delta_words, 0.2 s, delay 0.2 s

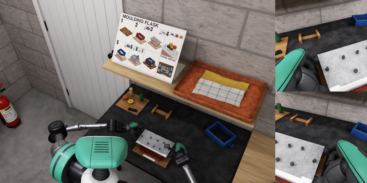R 138 1338 840, -42 86 29, 54 -3 84, 32, tips 15 14 124, 15 79 125, 6 44 74, -10 40 66, -21 39 60. L -44 1340 955, 44 87 -24, -53 4 -85, 32, tips 15 -14 125, 14 -79 125, 6 -44 74, -10 -40 66, -22 -39 60. Base. Camera 2186, -3 70 71, 100 4 0

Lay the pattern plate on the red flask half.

R down 19 tipaway 0t501500500i501500500m500500500r500500499l500500500 L right 1 down 17 near 1 tipaway 0 close 1t502500500i501500501m500501500r500500500l500500500 B500500500
